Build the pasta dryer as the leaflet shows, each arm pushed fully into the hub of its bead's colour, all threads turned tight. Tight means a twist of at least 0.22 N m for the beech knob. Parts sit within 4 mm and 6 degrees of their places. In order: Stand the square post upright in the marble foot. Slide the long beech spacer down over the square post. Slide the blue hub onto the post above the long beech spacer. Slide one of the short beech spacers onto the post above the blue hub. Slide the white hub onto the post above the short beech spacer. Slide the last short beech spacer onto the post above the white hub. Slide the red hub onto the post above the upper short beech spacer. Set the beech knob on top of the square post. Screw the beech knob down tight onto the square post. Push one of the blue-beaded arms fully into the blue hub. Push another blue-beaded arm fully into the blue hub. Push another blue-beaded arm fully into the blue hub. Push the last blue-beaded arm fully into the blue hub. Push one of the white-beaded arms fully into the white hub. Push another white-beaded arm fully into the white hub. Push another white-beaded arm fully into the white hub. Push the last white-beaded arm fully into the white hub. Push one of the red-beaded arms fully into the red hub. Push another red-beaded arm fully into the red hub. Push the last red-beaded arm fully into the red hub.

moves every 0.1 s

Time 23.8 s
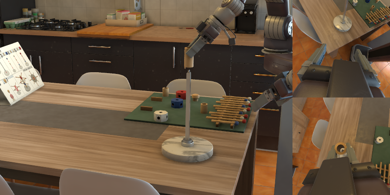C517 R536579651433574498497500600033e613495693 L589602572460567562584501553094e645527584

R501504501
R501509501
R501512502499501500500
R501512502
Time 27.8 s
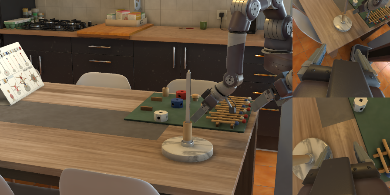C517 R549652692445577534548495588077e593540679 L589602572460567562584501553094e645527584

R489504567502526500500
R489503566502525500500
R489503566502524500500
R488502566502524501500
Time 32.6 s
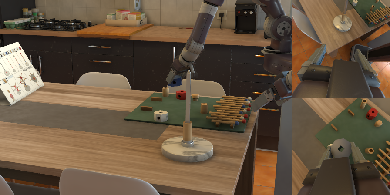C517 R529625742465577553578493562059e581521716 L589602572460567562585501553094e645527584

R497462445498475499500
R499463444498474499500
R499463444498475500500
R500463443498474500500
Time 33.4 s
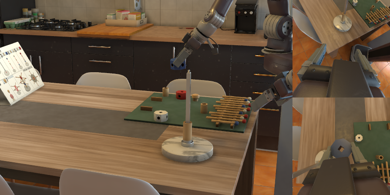C517 R529595694438578512515496599059e605498706 L589602572460567562585501553094e645527584

R507468439498473502500
R508471438497474502500
R510475438497474502500
R511479439497475503500
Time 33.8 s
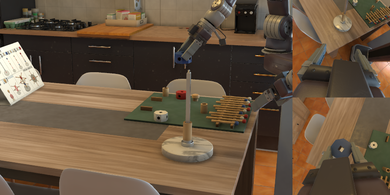C517 R532584668436576487478498597059e611493704 L589602572460567562584501553094e645527584

R511487445497479502500
R510494454498483501500
R507505471498488501500
R504511486
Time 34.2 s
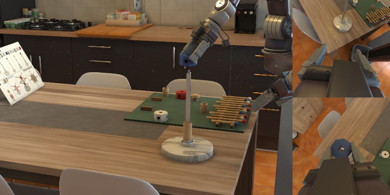C517 R535584651439574472458500591059e611494700 L589603571460567562584501554094e645527584

R503508495499498500500
hold
hold
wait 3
R500499502
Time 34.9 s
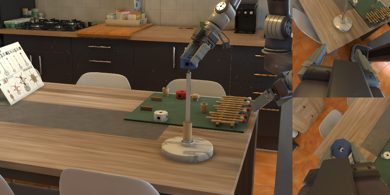C517 R535585650439574471457500590059e611496699 L589602572460567562584501554094e645527584

R500499503
hold
hold
hold
R501504502
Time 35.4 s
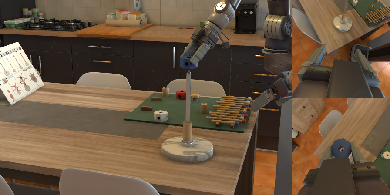C517 R535585650439574471457500590059e611496699 L589602572460567562584501553094e645527584

R501509502
R501511502
R501512502
R501514502
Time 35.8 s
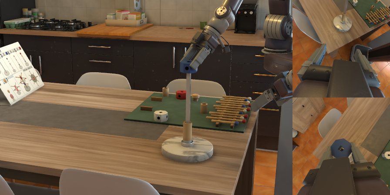C517 R535590651439574471457500590059e610500699 L589602572460567562584501553094e645527584

R501519501
R501529501
R501539501
R501545502
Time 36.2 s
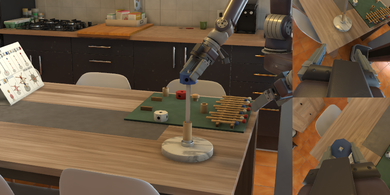C517 R535602650439574471457500590059e609510698 L589602572460567562584501554094e645527584

R501547502
R501547502
R502547501
R502544501
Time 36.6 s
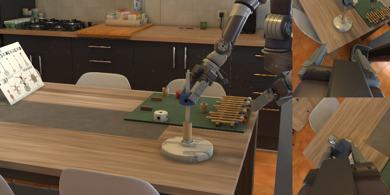C517 R535623651439574471457500590059e607528696 L589602572460567562584501554094e645527584

R502539501
R501529502e494524496
R501521502e494516495 Le500500500
R501515502e493510496
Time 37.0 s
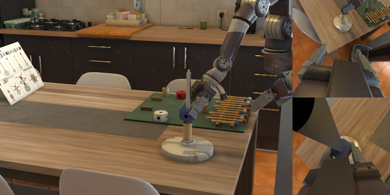C517 R535636651439574471457500590059e605540695 L589602572460567562584501554094e645527584

R501511501
R501506501
hold
hold
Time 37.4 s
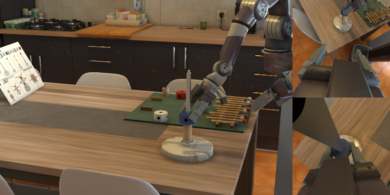C517 R535639650439574471457500590059e604542694 L589602572460567562584501554094e645527584

R501500502500500500518
hold
hold
hold
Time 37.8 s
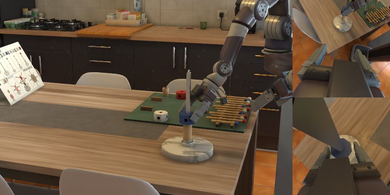C517 R535640651439574471457500590077e605542694 L589602572460567562584501553094e645527584

R506497504
R515494509e505488503 Le499502500
R525490517500502500500
R531488526500506499500
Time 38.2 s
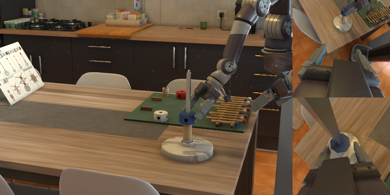C517 R541637654439574471458500591077e608537696 L589602572460567562585501553094e645527584

R527490535501513498500
R515494542501522497500
R506500547502528496500
R503504550502531496500
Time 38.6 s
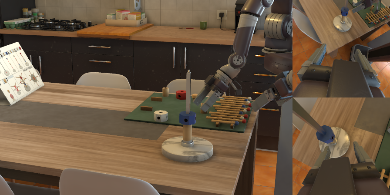C517 R549635670436576490484501599077e611529697 L589602572460567562584501553094e645527584

R503506552502532498475
R504507554502533499500
R505508554502533499500
R506510554502533499500
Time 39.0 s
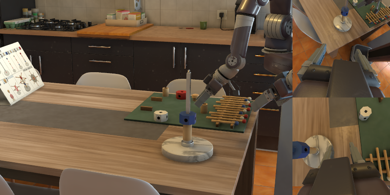C517 R551638692441578520531499595052e606528696 L589602572460567562584501554094e645527584

R507511553502532500500
R508512553502532501500e474509498 Le500502500
R510512553502533501500
R511512552502533501500
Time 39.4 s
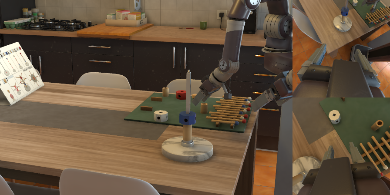C517 R554643714457578546570497571052e596532697 L589602572460567562584501554094e645527584

R511512551502532501500
R512512550502532502500
R513512549502532502500
R513512548502532502500
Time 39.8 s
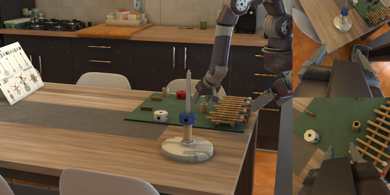C517 R559649735481576563595498532052e587538704 L589602572460567562584501554094e645528584

R513512544501529501500
R512510539501526501500
R510508532501522502500
R508506526501518502500
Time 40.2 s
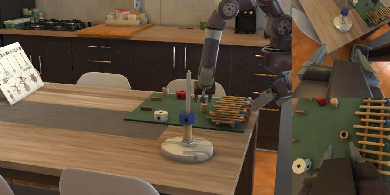C517 R564653751505575566600499494052e580543715 L589602572460567562584501554094e645528584

R507505519501514501500
R505503513501510501500
R503501508501506501500
R502500504
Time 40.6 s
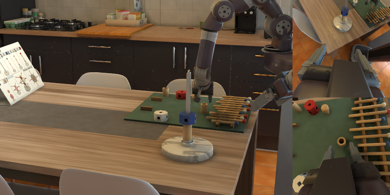C517 R566655757514574566598501478052e578546719 L589602572460567562584501554094e645528584

hold
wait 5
R501500500
hold
hold
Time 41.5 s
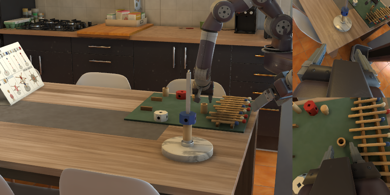C517 R567655757514574566598501478052e578546719 L589602572460567562584501554094e645528584

hold
R502509507
R503518513
R504522515
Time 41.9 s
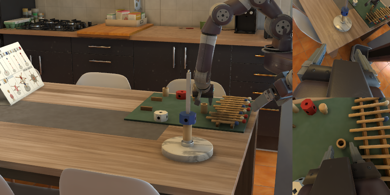C517 R567660760515574566597501478052e577550721 L589602572460567562584501554094e645528584

R504520515
R503517513
R502513510500500500460
R502507506500500500460
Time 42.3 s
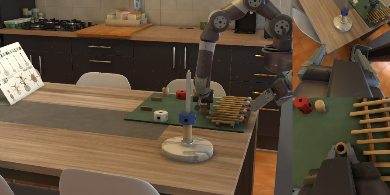C517 R568667765515574566597500477033e576557726 L589602572460567562584501554094e645528584

R501502502499500500467
hold
R502500501
R501490500
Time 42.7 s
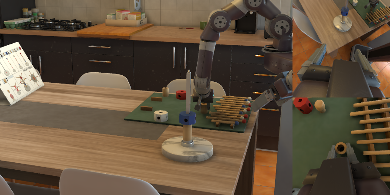C517 R569667765515574565597500478033e576557726 L589602572460567562584501554094e645528584

R500476498500498500500
R494463486500493499500
R488458473500488498500e511463477 Le500502500
R483458463500483497500
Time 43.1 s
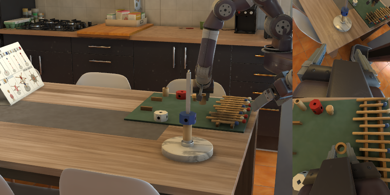C517 R564652758507574567600499491033e580544721 L589602572460567562584501553094e645528584

R480460457500480497500
R480461454500478497500
R481461453500477497500
R482461453499477498500
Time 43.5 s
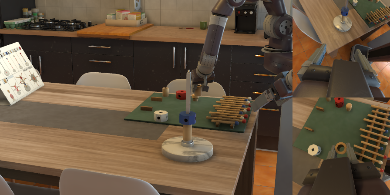C517 R556635738488574566597495523033e586530708 L589602572460567562584501553094e646528584

R483461452499477498500
R484461451499477499500
R485461451499476499500
R486461450499476500500e529476490
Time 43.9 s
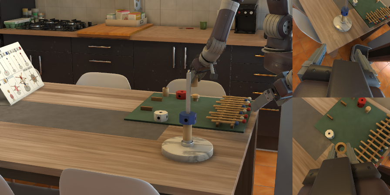C517 R549619717468576557583494555033e596516700 L589602572460567562585501553094e646528584

R487461450500476500500e527478493
R487461449500475500500
R487461448499475500500
R488462448498475501500
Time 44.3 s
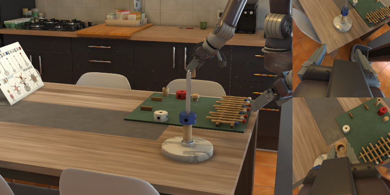C517 R543603695450576542559495581033e607507698 L589602572460567562584501553094e646528584

R490462447498475501500
R491463445499474501500
R491465445499475501500
R491468445498476502500
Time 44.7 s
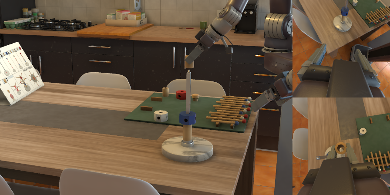C517 R538588672437575520527497596033e613500697 L589602572460567562584501553094e646528584

R492472445498476502500
R494480451498479501500
R495489460498483501500
R497501474498489501500
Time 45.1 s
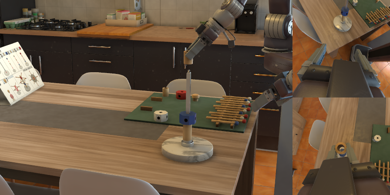C517 R535581653433574501500499600033e614498695 L589602572460567562584501554094e646528584

R499510487498494501500
R501508496
R501502500
hold
hold
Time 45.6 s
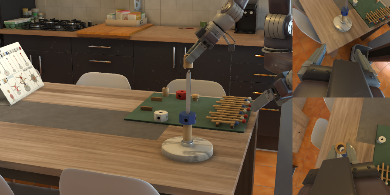C517 R535584651433574497497500600033e613500693 L589602572460567562584501554094e646528584

hold
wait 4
R502504502
R503508502
R503511502
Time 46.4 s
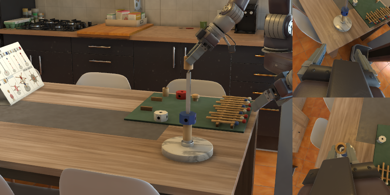C517 R536586651433574498497500600033e612501693 L589602572460567562584501554094e646528584

R502512502
R501516502
R500520501
R500531502
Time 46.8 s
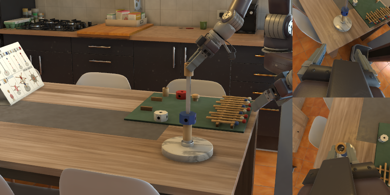C517 R536593651433574498497500600033e611505691 L589602572460567562584501554094e646528584

R501540502e491528490 Le499500500
R501546501
R501548501
R501544501
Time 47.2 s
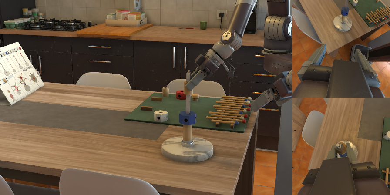C517 R536612651433574498497500600033e606517686 L589602571460567562584501554094e646528584

R501541502
R501531502
R501522502
R501515501
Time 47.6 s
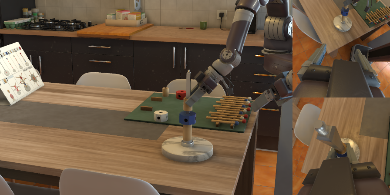C517 R536627651433574498497500600033e603528683 L589602572460567562584501554094e646528584

R501510501
R501506502
R500501501
R500500501500500500500
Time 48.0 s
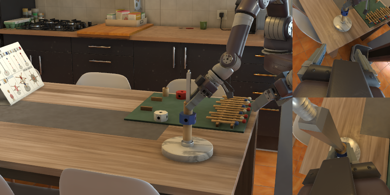C517 R536629651432574498497500600033e603530682 L589602572460567562584501554094e646528584

hold
R500500501500500500519
hold
hold
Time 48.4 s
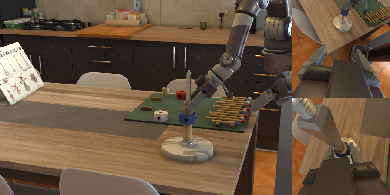C517 R536630651432574498497500600052e603530682 L589603572460567562584501554094e645528584

hold
R502498502
R511495502
R522492504500501500500
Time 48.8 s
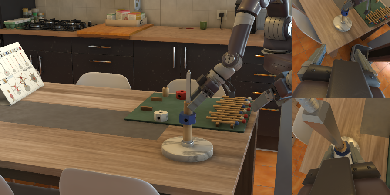C517 R539628651432574498497500600052e604529682 L589602572460567562584501553094e646528584

R531493513501505499500
R534498525502510497500e516489502
R524508541503518496500e506496502
R510517554504524496525e493505501
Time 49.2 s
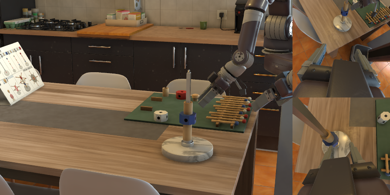C517 R550629664436576512516497599052e609525683 L589602572460567562585501553094e645528584

R494520558504526497500e480511502
R482520556503525498500e474516505
R476520555502524500500
R473519554501523501500
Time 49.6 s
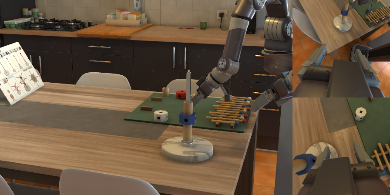C517 R543638687447577536549493587077e600531686 L589602571460567562584501554094e646528584

R472518552500522502500
R472518551500522502500
R472519551500521502500
R472519551500520503500
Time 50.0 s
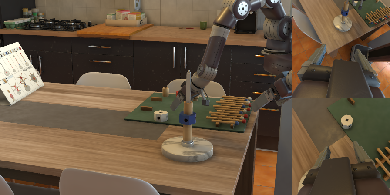C517 R531647708459576551573495568077e586540692 L589602572460567562584501554094e646528584

R472518551500519503500
R474517549500518503500
R478515544500516503500
R482513537499514503500
